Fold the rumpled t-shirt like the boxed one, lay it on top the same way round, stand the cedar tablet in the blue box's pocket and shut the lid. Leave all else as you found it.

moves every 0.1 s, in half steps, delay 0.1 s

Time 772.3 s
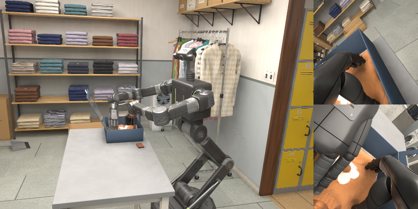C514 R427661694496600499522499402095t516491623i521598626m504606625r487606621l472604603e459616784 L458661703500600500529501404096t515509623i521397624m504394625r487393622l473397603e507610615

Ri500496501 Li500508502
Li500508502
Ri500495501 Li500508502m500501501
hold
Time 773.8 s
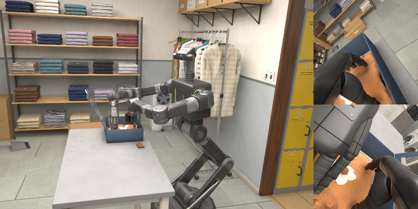C514 R427656694496600499522500402096t515490623i521599626m504606625r487606621l472604603e459614784 L458656702500600500529500404094t515510623i521408627m505394625r487393622l473397603e507607615

R502462499 L502464500i500489497
R502462499t500499500 L502464500t500501500
R502464499 L504466499
R502468500 L504466499
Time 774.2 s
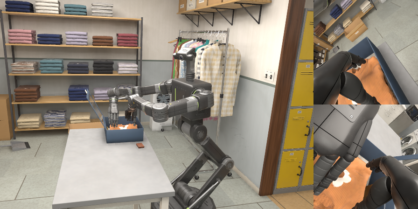C514 R427649694496600499522500402096t515488623i521605624m504606626r487606621l472604603e458612784 L458649702500600500529500404096t515512623i521397625m504393625r487393622l473397603e506604614

R502472499 L502470499
R502476499 L500476498
hold
hold
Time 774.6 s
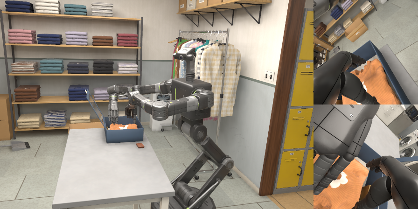C514 R427644694496600499522500402096t515488623i521605624m504606626r487606621l472604603e457610783 L458644702500600500529500404096t515513623i521397625m504393625r487393622l473397603e506601614

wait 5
R500498500
hold
hold
hold
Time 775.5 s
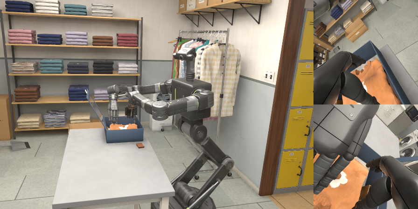C514 R427644694496600499522500402096t515488623i521605624m504606626r487606621l472604603e457610783 L458644702500600500529500404096t515513623i521397625m504393625r487393622l473397603e506601614

R502486500 L506478493500496500500
R501474502500502498500 L506458485500494500500e504472484
R501462506 L508442477500492500500e507462479
R500462508500502498500 L509442473500492500500
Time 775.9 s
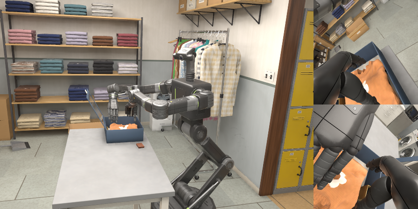C514 R427642695497600499521500402096t515488623i521605624m504606626r487606621l472604603e457609783 L458640701500600500531500405096t515513623i521397625m504393625r487393622l473397603e506599613

R500460510500502498500 L510444469500490500500
R499462512 L512452468500490500500
R497460514500502498500 L512460462502486499500
R496460516500502498500 L513470456503482497500
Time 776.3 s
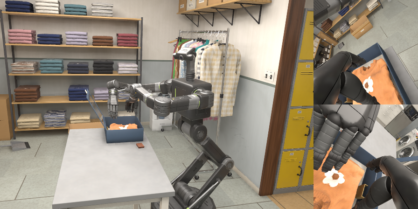C514 R426634697498600499520500402096t515488623i521605624m504606626r487606621l472604603e457606784 L460630695500600500537500407096t515513623i521397625m504393625r487393622l473397603e508593608

R498462518501502496500 L515478448503478495500
R497464520500504498500 L516480442503474495500
R494466525502506499500 L518484436504472493500e542488448
R493468529502506500500e505480520 L519484433506472493500e546488447
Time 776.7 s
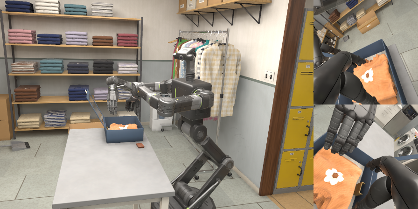C514 R425628701500600499518499402096t515488623i521605624m504606626r487606621l472604603e457603785 L462626685503600503551501414096t515513623i521397625m504393625r487393622l473397603e514591600

R494470533500506500500 L521488431506472493500
R493470537500508500500 L522488429504470493500
R492472541500508500500 L521492431504470493500
R489472543500508500500 L520496435506472493500
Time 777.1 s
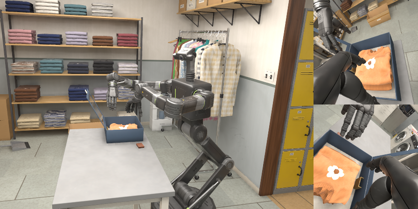C514 R423622707500600500513500401096t515488623i521605624m504606626r487606621l472604603e458600789 L466624672507600507567501426096t515513623i521397625m504393625r487393622l473397603e524589590

R489476545500506500500 L519500439508472494500
R489480545500506500500 L519502441508472494500
R489482543500508500500 L518506443507472496500
R490484541500508500500 L520510445507474496500
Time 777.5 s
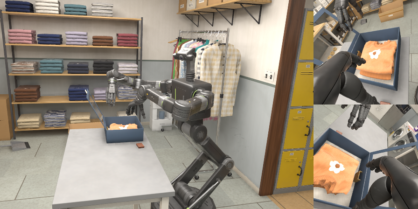C514 R420618716500600499509499400096t515488623i521605624m504606626r487606621l472604603e461598794 L469624661509599513580501440096t515513623i521397625m504393625r487393622l473397603e534590582

R490486539502510500500 L519512449509474496500e554504472
R490488539502510500500 L517512449509474496500
R489490536500512500500 L516514452507476496500
R489490536500512500500 L517518455507478496500
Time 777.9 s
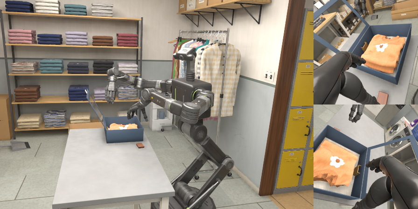C514 R418616724500600500502500400096t515488623i521605624m504606626r487606621l472604603e463597798 L472626651508597521589502455096t515513623i521397625m504393625r487393622l473397603e545591576

R487492534500512500500 L516518461507478496500
R490492533500510500500 L514520460507478496500
R490494531500508500500 L513518466505480495500
R491494527500508500500 L513518470505484497500
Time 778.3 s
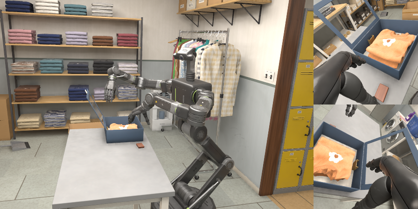C514 R415615730500600499495499400096t515488623i521605624m504606626r487606621l472604603e466596802 L475630644508596527595501468096t515513623i521397625m504393625r487393622l473397603e553594573

R496496517 L509510482502490499500
L506504491
R502498500
hold
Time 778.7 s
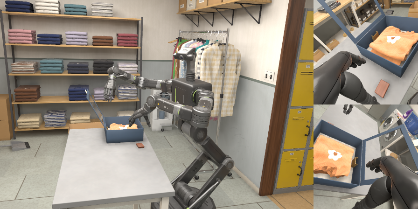C514 R414615733500600499492499400096t515488623i521605624m504606626r487606621l472604603e467596804 L476632640507596529597500474096t515513623i521397625m504393625r487393622l473397603e558595572

hold
Lm500501500
Li499497499m500518499r500509501l499500500
Li497497499m501545487r500539496l501519506
Li495498499m502556463r502563470l505550497
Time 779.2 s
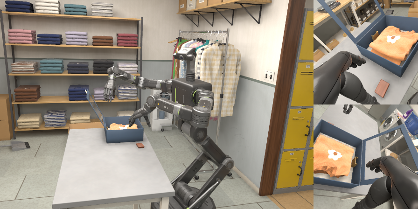C514 R414615734500600500492500400096t515488623i521605624m504606626r487606621l472604603e467596803 L476632640508596528597500474096t515513623i521397625m504398626r487395622l472398603e558595572

Li496499499m502540455r503553450l507561470
Lm502518468r502525452l505540452
Ll502514464
Lm500502493r500500491l500500483
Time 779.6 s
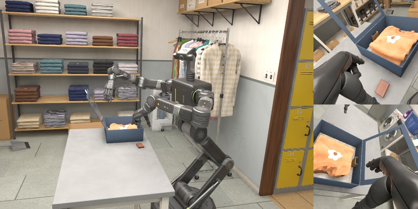C514 R414615734500600500492500400096t515488623i521605624m504606626r487606621l472604603e467596803 L476632640507596528597500474072t515512623i516397625m506455581r490460576l479462578e558595572

Lm500500495
Lr500500498l500499497
hold
hold
L505504497504494501500t500496501i500504500
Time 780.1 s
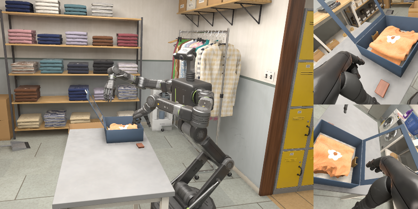C514 R414615733500600500492500400096t515488623i521605624m504606626r487606621l472604603e467596803 L476632640507596528597500474071t515513623i516398625m506456574r490460566l478461560e558595572

L505510495506488499500t499491501i499509500
L508518494508482500500t499486501i499510500
L508520494510480500500t500486501i500507499
L508522494510478500500t500488500i500508499
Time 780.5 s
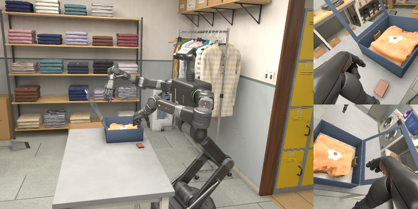C514 R414615733500600500492500400096t515488623i521605624m504606626r487606621l472604603e467596803 L476634640506595532598501480056t515503624i515408626m506456574r490460566l478461560e560596572

L510526494513478499500t500498500i500501500
L508528494513478499500t500495500i500506500m500500499r500500499l501500499
L508532494512476501500t500498500i500503500m499500500r500500501l501500500
L507534498512476501500t500496500i500504500m500500501r500500501
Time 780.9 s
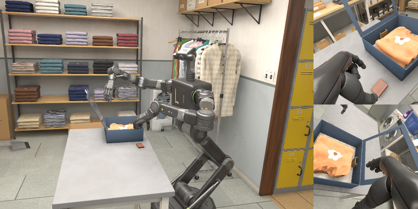C514 R414615734500600500492500400096t515488623i521605624m504606626r487606621l472604603e467596803 L477639639501592540600501495045t515494625i515413625m506456574r490460566l478461560e565599571

L507536498512474501500t500497500i500502500m500500501
L507538498513474499500t500501500i500501500
L507538498513474499500t500496500i500506500m500500499r500500499l500500499
L504538499512476501500t500499500i500501500e514520501
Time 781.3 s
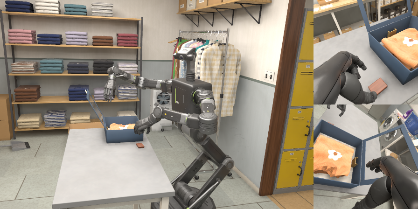C514 R414615733500600500492500400096t515488623i521605624m504606626r487606621l472604603e467596803 L478646639493588547599501512039t515491625i515417625m506456575r490460566l479461560e568603571

L504540499510478500500t500497500i500503500
L504542501510482502500t500499500i500498500
L503540503508486502500r500500501
L501540504506488501500l500500501
